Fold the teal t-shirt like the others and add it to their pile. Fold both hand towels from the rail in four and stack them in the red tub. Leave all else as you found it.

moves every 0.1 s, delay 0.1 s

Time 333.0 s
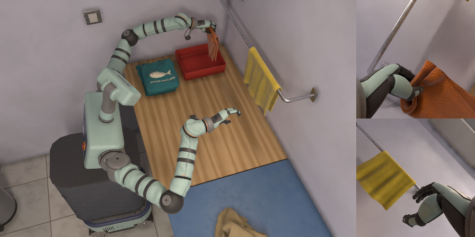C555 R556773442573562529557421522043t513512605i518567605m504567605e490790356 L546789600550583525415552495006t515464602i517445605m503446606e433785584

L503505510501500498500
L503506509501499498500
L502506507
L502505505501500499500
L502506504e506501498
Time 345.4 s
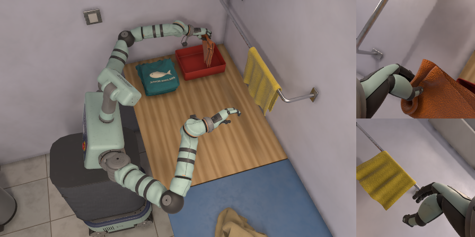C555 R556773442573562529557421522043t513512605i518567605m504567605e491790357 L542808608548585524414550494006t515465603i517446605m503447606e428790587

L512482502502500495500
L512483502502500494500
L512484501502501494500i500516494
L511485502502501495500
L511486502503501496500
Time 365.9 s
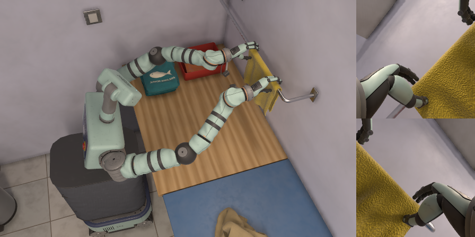C555 R599751466583550525548413514043t513512605i518567605m504567605e504782404 L585751516583550525452587486041t512488604i518434605m503433606e473771534

Rt500505500i500497500m500498500 Lt501493499i500504499m500502499
Rt500503500i500497500m500497500 Lt500497500i500503500m500503500
Rt500503500m500498500 Lt500496500i500503500m500502500
Rt500500499i500499500 Lt500501500i500500501m500500501
Rt500502500i500498500m500499500 Lt500498500i500501500m500501500
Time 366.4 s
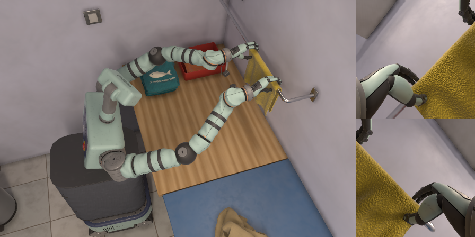C555 R599751466583550525548413514036t513515605i518564605m504564605e504782404 L585751516583550525452587486034t513483604i518437605m503436605e473771534

Rt500507499i500495499m500497499 Lt500493499i500505499m500503499
Rt501513498i500492499m500496499 Lt500490499i500507499m500504499
Rt501513498i500492499m500495499 Lt500493499i500505499
Rt501508498 Li500503500m500502500
Rt500508498i500494499m500495500 Lt501493499i500506499m500504500
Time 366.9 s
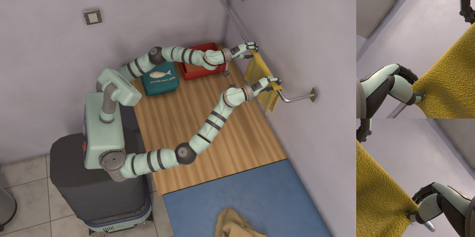C555 R599751466583550525548413514023t513524603i518558605m504560604e504782404 L585751516583550525452587486023t513476604i518441605m503439605e473771534

Rt500509498i500493499 Lt501491498i500508498m500505499
Lt501491498
R499499500t501509498i500493498m500496499 Lt501491497i499509498m500505499
Rt501509498i500492498m500496499
Rm500496499
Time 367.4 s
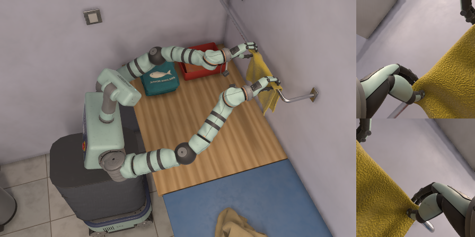C555 R598750466583550525548413514018t513526603i518556605m504557605e504782404 L584750515583550525452587486018t513474603i518443604m503443604e473771534

Rt501510497 Lt500491498
Rm500496499 Lm500503499
hold
Ri499494499 Li500507499
Lm500503500
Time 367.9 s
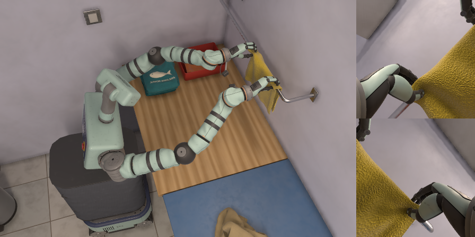C555 R598750466583550525547413514014t513528603i518554604m504555604e504782404 L584750515583550524452587486014t513472603i517445604m503445604e473771534

Ri499494499 Lt500491497
Ri500493498 Li500508498m500504499
Rt500508498
hold
hold
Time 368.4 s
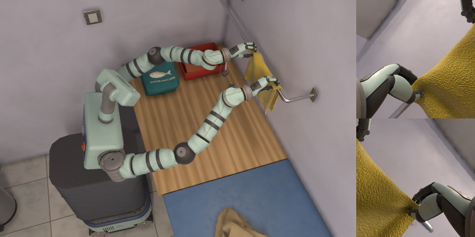C555 R598750466583549525547413514012t514529603i518553605m504554604e504782404 L583750515583550525452587486013t513471603i517446605m503445604e473771534

hold
Rm500497500
hold
Rt500508498
Rm500497499
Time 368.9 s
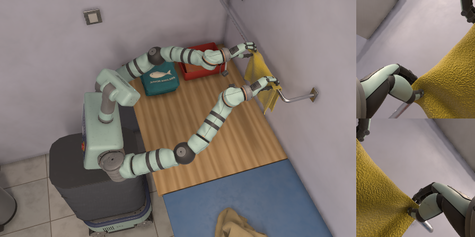C555 R598750466583549525547413514011t513529603i518553604m504553605e504782404 L583750515583550525452587486012t513471603i517446605m503446604e473771534

Rt501509498
Ri499493499m500496499
hold
hold
R502502501t501510497i500493498m500496499 L501502501
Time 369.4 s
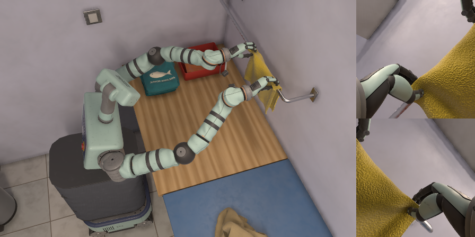C555 R597750466583549525547413514010t513530603i517552605m503553605e504782404 L583750515583550525452587486012t513471603i517447605m503446604e473771534

R501501500m500496499 L500501501t501492498
R500501500i500492498m500496499 L500500501
R500501500 L499499500i500507498
R500500500m500496499 L498499500t501492498i500507498m500503500
R499500500t501509497i500492497m500495498 L498499500
